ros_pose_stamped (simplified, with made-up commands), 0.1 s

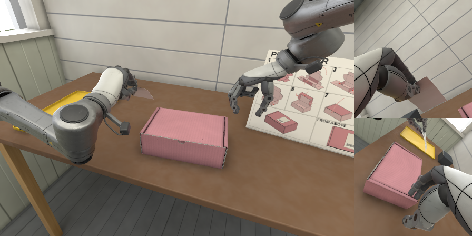R 659 -247 142, 0 0 -100, 1 100 0, 46, tips 13 20 134, 25 81 136, 7 82 135, -11 44 72. L 577 87 183, 87 12 -48, -48 -7 -88, 0, tips 18 -45 134, 18 -57 135, 7 -48 68, -11 -46 60. Base. Camera 122 -234 411, 79 31 -52, 38 -92 3
right_pose: {position: {x: 0.6594, y: -0.2468, z: 0.1425}, orientation: {x: -0.007, y: -1.000, z: 0.001, w: 0.000}}
right_gripper: {position: 0.0455}
right_thumb: {thumb_x: 0.0135, thumb_y: 0.0197, thumb_z: 0.1343}
right_index: {index_x: 0.0254, index_y: 0.0812, index_z: 0.1356}
right_middle: {middle_x: 0.0070, middle_y: 0.0816, middle_z: 0.1353}
right_ring: {ring_x: -0.0112, ring_y: 0.0435, ring_z: 0.0716}
left_pose: {position: {x: 0.5771, y: 0.0865, z: 0.1828}, orientation: {x: -0.651, y: 0.564, z: -0.334, w: 0.383}}
left_gripper: {position: 0.0000}
left_thumb: {thumb_x: 0.0177, thumb_y: -0.0453, thumb_z: 0.1336}
left_index: {index_x: 0.0178, index_y: -0.0570, index_z: 0.1350}
left_middle: {middle_x: 0.0069, middle_y: -0.0485, middle_z: 0.0680}
left_ring: {ring_x: -0.0107, ring_y: -0.0463, ring_z: 0.0600}
base: {forward: 0.0000, left: 0.0000, turn_left: 0.000}

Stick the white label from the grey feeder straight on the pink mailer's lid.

right_pose: {position: {x: 0.6593, y: -0.2468, z: 0.1424}, orientation: {x: -0.007, y: -1.000, z: 0.001, w: 0.001}}
right_gripper: {position: 0.0459}
right_thumb: {thumb_x: 0.0132, thumb_y: 0.0192, thumb_z: 0.1341}
right_index: {index_x: 0.0255, index_y: 0.0813, index_z: 0.1356}
right_middle: {middle_x: 0.0070, middle_y: 0.0817, middle_z: 0.1353}
right_ring: {ring_x: -0.0107, ring_y: 0.0434, ring_z: 0.0715}
left_pose: {position: {x: 0.5806, y: 0.0387, z: 0.1829}, orientation: {x: -0.651, y: 0.564, z: -0.334, w: 0.383}}
left_thumb: {thumb_x: 0.0183, thumb_y: -0.0555, thumb_z: 0.1298}
left_index: {index_x: 0.0197, index_y: -0.0452, index_z: 0.1306}
left_middle: {middle_x: 0.0068, middle_y: -0.0485, middle_z: 0.0680}
left_ring: {ring_x: -0.0106, ring_y: -0.0459, ring_z: 0.0601}
base: {forward: -0.0001, left: 0.0000, turn_left: 0.000}
